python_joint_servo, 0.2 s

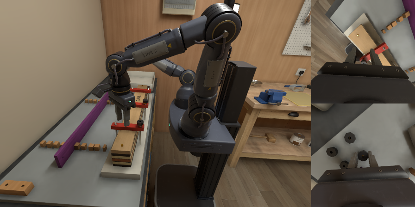R joints 9 64 -19 46 -13 68 109, 619 -403 50, -9 -15 -98, -87 50 0, 30. L joints -5 6 -10 106 -21 67 49, 389 297 250, 0 0 -100, 72 -69 0, 42. Torso joints 586. Base. Camera 255 778 590, 2 -88 -47, -100 -4 4
right.servo_j([0.149, 1.118, -0.328, 0.800, -0.227, 1.191, 1.898])
right.gripper.move(0.030)
left.servo_j([-0.091, 0.112, -0.173, 1.848, -0.360, 1.174, 0.860])
left.gripper.move(0.042)
torso.move(0.586)
base.move(0.000, 0.000, 0.000)

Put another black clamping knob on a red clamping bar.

right.servo_j([0.102, 0.954, -0.292, 1.022, -0.291, 1.133, 1.843])
right.gripper.move(0.000)
left.servo_j([-0.090, 0.110, -0.173, 1.850, -0.360, 1.174, 0.860])
